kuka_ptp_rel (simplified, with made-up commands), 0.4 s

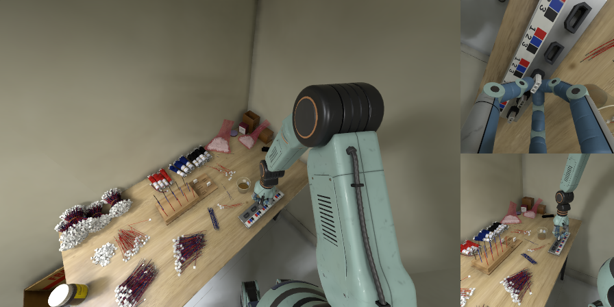R joints -5 39 119 -1 15 -32, 398 41 49, 0 1 -100, 79 61 0, 6, tips 0 -14 146, 7 7 145, -7 6 146. Torso joints 288. Base. Camera 50 207 796, 65 -3 -76, -5 -100 0

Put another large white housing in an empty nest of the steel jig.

PTP_REL {A1 0.00, A2 0.93, A3 -0.25, A4 -0.06, A5 -0.68, A6 0.06}
GRIP(0.0)
